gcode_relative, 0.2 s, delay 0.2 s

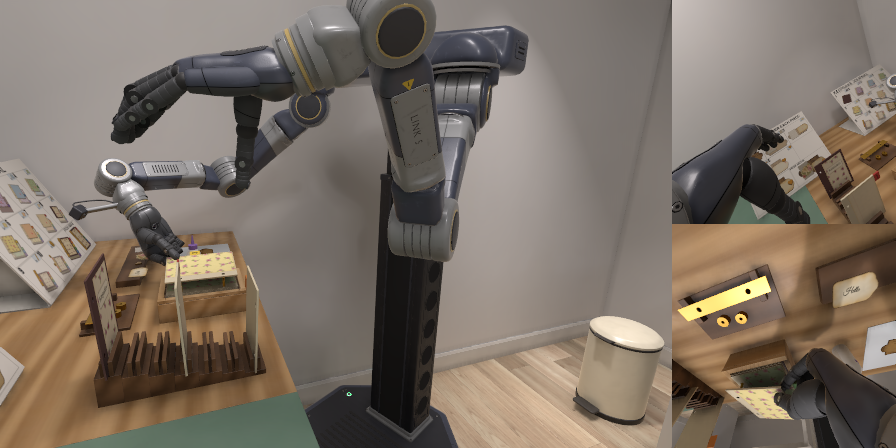R 476 -200 92, -21 96 -21, -20 -25 -95, 0, tips 16 42 124, 17 53 125, 6 45 63, -10 43 56, -22 41 51. L 599 177 338, 20 -45 -87, -73 52 -44, 96, tips 15 12 123, 21 -106 124, 4 -106 125, -13 -107 122, -28 -104 102. Base. Camera 781 568 371, -69 -67 -25, -70 71 2

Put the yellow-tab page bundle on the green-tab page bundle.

T1 G91 G1 X0.8 Y0.3 Z-4.3 A-0.3 B0.5 C0.0 S0.4
